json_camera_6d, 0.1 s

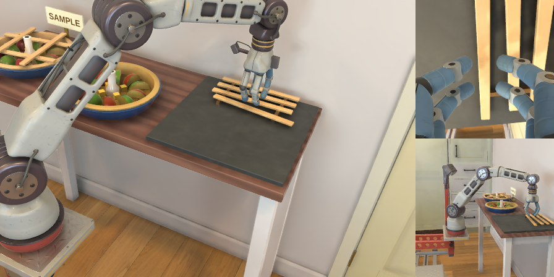R 134 -124 1201, -7 79 60, 51 -49 71, 28, tips 18 -22 147, 18 22 146, -18 22 146, -18 -21 147. Base. Camera 683, 7 -80 -60
{"arm": {"position": [0.134, -0.124, 1.201], "rotation": [-0.859, -0.355, 0.370, 0.508, -0.493, 0.707], "gripper": 0.028, "thumb": [0.018, -0.022, 0.147], "index": [0.018, 0.022, 0.146], "middle": [-0.018, 0.022, 0.146], "ring": [-0.018, -0.021, 0.147]}, "base": [0.000, 0.000, 0.000]}

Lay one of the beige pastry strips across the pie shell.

{"arm": {"position": [0.133, -0.110, 1.211], "rotation": [-0.859, -0.354, 0.369, 0.507, -0.493, 0.707], "gripper": 0.028, "thumb": [0.018, -0.022, 0.147], "index": [0.018, 0.022, 0.146], "middle": [-0.018, 0.022, 0.147], "ring": [-0.018, -0.022, 0.147]}, "base": [0.000, 0.000, 0.000]}
